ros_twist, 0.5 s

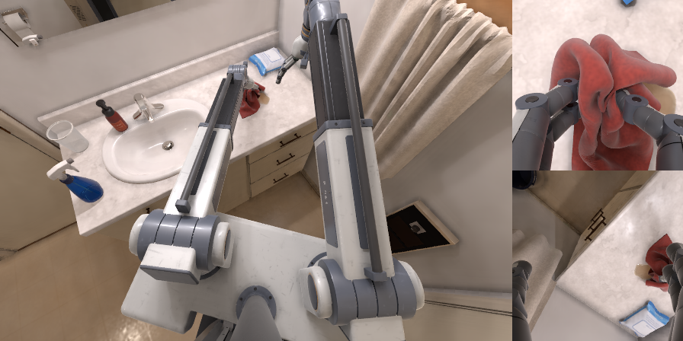R 612 15 1159, 0 0 -100, 0 100 0, 126, tips 0 -75 146, 12 74 147, -12 74 147. L 826 267 883, 59 4 -81, 4 -100 -2, 12, tips 0 22 144, 12 -8 145, -12 -7 145. Camera 22 16 1664, 43 11 -90, 25 -97 0

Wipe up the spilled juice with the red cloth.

right_twist: {linear: {x: 0.000, y: 0.000, z: 0.000}, angular: {x: 0.00, y: 0.00, z: 0.00}}
right_gripper: {position: 0.126}
right_thumb: {thumb_x: 0.000, thumb_y: 0.000, thumb_z: 0.000}
right_index: {index_x: 0.000, index_y: 0.000, index_z: 0.000}
right_middle: {middle_x: 0.000, middle_y: 0.000, middle_z: 0.000}
left_twist: {linear: {x: -0.003, y: 0.000, z: 0.003}, angular: {x: 0.00, y: 0.00, z: 0.00}}
left_gripper: {position: 0.000}
left_thumb: {thumb_x: 0.000, thumb_y: 0.000, thumb_z: 0.000}
left_index: {index_x: 0.000, index_y: 0.000, index_z: 0.000}
left_middle: {middle_x: 0.000, middle_y: 0.000, middle_z: 0.000}
